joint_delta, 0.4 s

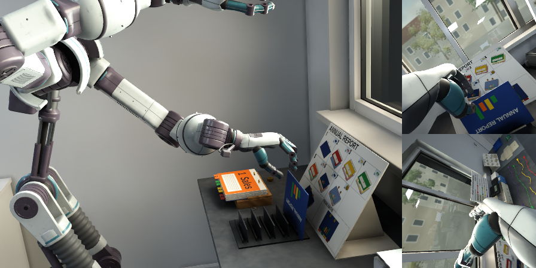R joints 33 102 10 133 -133 66 1, 626 -440 737, 95 30 -1, 27 -87 -41, 119, tips 21 -14 152, 30 130 154, 6 130 155. L joints 63 -1 -71 90 -21 -85 72, 723 -268 189, 50 1 -87, -87 -1 -50, 26, tips 21 -35 154, 34 -81 154, 9 -82 154. Torso joints 516. Base. Camera 396 -1630 740, 5 96 -28, 99 -9 -10

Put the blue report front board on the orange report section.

Rt500500500 L495497503461494538515487t500493500i500506500m500507500
